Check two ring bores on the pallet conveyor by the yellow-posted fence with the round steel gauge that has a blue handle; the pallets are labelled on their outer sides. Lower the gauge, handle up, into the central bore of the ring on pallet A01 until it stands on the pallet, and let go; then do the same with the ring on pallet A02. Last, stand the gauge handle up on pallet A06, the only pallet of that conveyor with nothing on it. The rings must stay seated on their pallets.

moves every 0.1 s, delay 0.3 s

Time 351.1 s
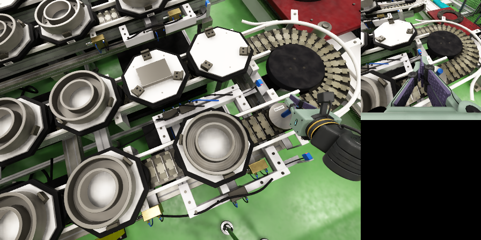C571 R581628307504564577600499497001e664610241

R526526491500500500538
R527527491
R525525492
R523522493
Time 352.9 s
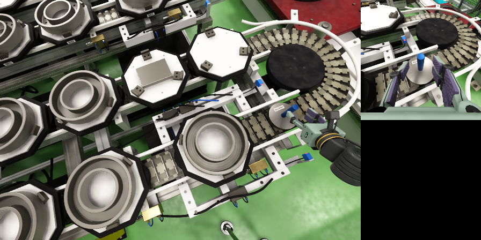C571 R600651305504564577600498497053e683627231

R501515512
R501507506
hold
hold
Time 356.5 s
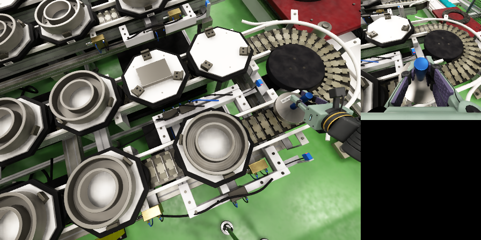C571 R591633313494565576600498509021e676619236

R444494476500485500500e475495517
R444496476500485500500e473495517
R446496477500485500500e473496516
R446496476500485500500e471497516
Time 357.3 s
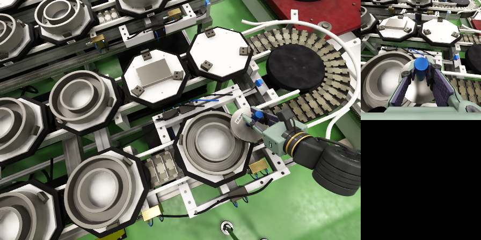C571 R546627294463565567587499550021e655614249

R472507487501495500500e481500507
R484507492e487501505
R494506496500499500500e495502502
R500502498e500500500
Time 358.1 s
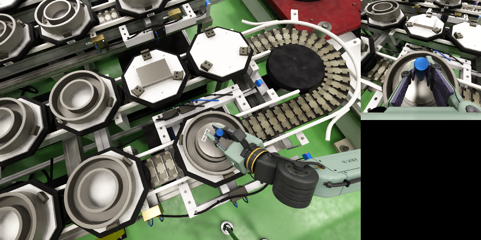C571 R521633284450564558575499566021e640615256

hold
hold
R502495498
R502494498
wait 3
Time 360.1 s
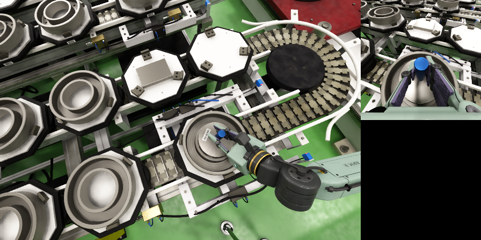C571 R522633284447559561576499565021e642617255

R501500499497500497500
R499501500496500497500
R499499500
R500496499499500499500
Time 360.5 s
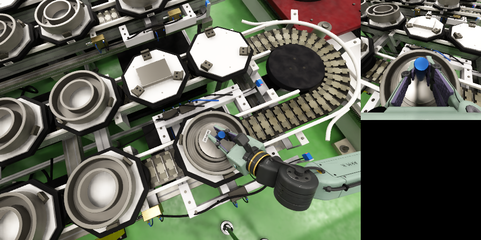C571 R523635284449561560576499565021e642617256

R501495498
hold
R501497498
R501502498
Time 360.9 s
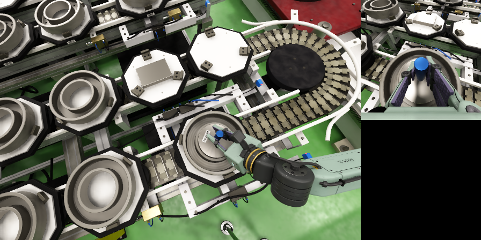C571 R522637284450564558576499566021e641617256

R501509498
R501517499
R501520499
R501518498e502506501
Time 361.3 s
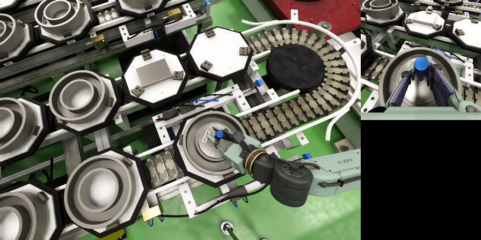C571 R522638284450564558576499565021e641617256

R501511498e501502500
R501505498
R500504499500500500532
R500501500
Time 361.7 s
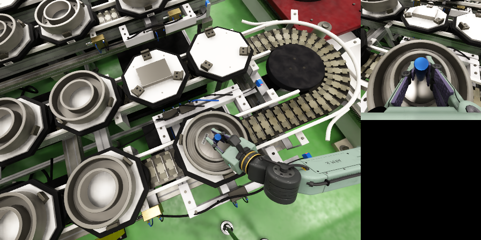C571 R522647284450564558576499565021e642622257

R501503499
hold
hold
hold
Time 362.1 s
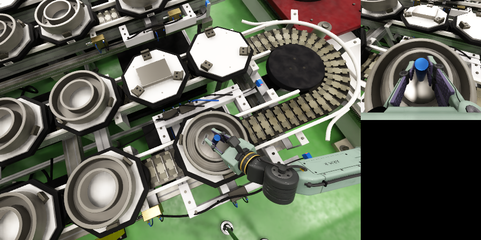C571 R522648284450564559576499565031e642622257

hold
hold
hold
hold
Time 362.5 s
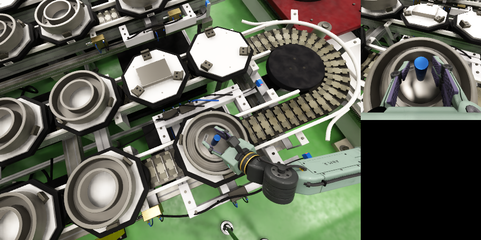C571 R522649284450564559576499565053e642622257

hold
hold
R500501501
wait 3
R500500500500500500460
R500500500500500500460
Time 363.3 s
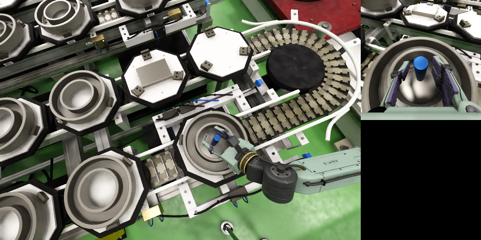C571 R522650284450564558576499565053e642623257

R500500500500500500460
R500500500500500500460
R500500500500500500462
hold
hold
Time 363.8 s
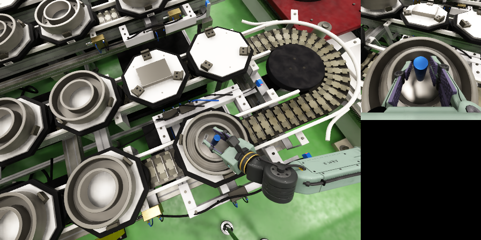C571 R522650284450564558576499565038e642623257

hold
R500499500
R500497500
R500493500
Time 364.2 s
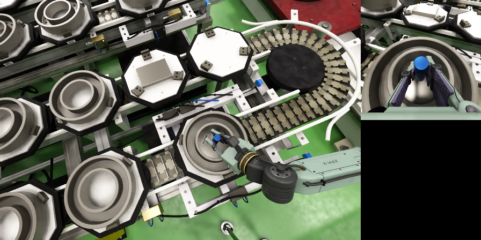C571 R522650284450564558576499565021e642623257

R500485500
R500477500
R500468499
R501464499
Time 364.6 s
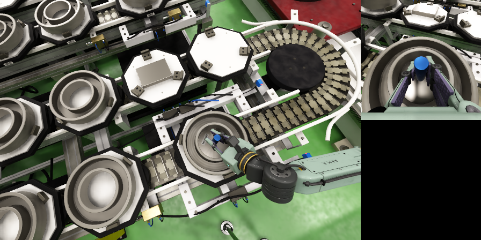C571 R522650284451565558576499565021e642623257

R501460498
R500462497
R494469495
R486478493e482496504
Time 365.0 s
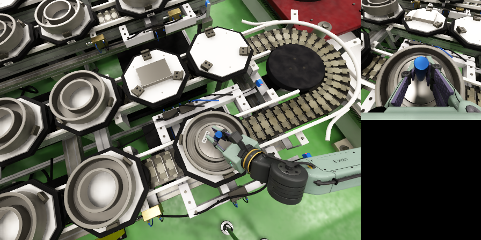C571 R522639284451565558576499565021e641619257

R473484488500499500500e468502509
R462488484500498500500e461500508
R453491480500496501500e456494504
R451493480501496501500
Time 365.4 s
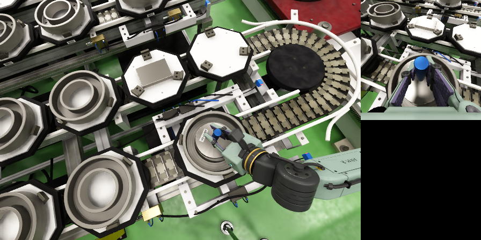C571 R518629283451565558576499565021e636614256

R449494478501496501500e448504503
R449495478500496500500
R449496478500495500500
R451495480500496500500
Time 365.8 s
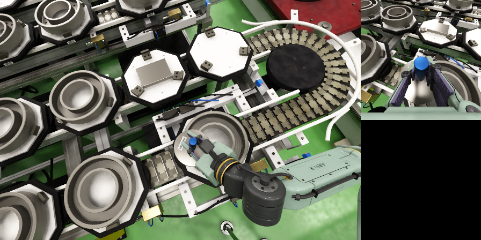C571 R499627276448564556573499569020e619613258

R450495478500495501500
R449495478500495501500
R450495478501495500500
R451495478501496500500
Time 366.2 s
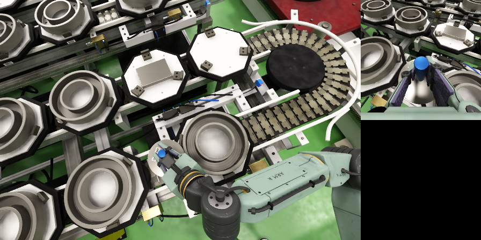C571 R478627267445565553569499573021e598615257

R449494477501496501500
R450494478500496501500
R451495479500495500500
R452495479500495500500e459500469
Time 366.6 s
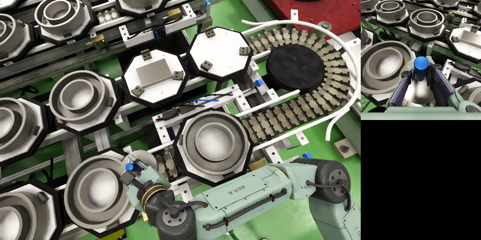C571 R456627259442565549564499577021e578615250

R453497480501496501500e460500466
R457499481501497501500e464503465
R465503484501497501500e470506470
R475505488e479506478
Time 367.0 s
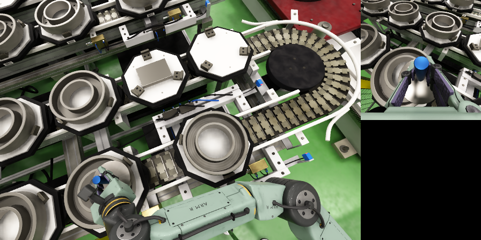C571 R435628251439565545559499581021e560616239

R487504493e489504488
R495502496e495501495
R500499498e499500499
R502497499500500500500e500499500
